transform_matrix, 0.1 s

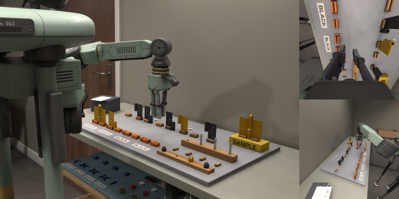R 614 -57 127, 0 1 -100, 99 -10 0, 21. Base. Camera -294 -798 425, 74 64 -21, 66 -75 2
matrix: 0.102 0.995 0.000 0.614 0.995 -0.102 0.006 -0.057 0.006 -0.001 -1.000 0.127; gripper: 0.021
base: 0.000 0.000 0.000

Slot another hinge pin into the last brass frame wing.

matrix: 0.102 0.995 0.002 0.620 0.995 -0.102 0.000 -0.107 0.000 0.002 -1.000 0.125
